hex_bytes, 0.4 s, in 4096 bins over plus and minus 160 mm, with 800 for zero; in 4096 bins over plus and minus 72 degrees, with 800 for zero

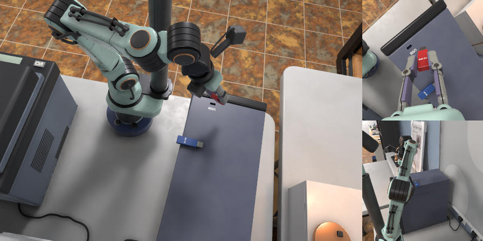R 113 495 288, 42 90 12, 76 -27 -59, 17. Camera 979, 7 91 42, 100 -8 0

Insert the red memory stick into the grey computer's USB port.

8CD7B38598F36E86EBFFF
